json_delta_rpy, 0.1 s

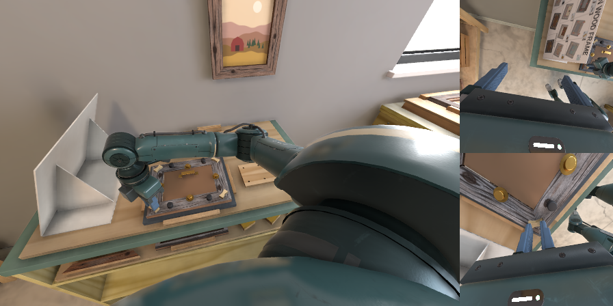R 448 -94 70, 0 0 -100, -97 -25 1, 16. L 596 253 413, 29 -19 -94, -56 -83 -1, 110. Base. Head -45 42. Camera 88 -59 522, 52 -53 -67, -71 -71 0

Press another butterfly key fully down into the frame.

{"right": {"position": {"x": 0.0, "y": -1.4, "z": -4.1}}}
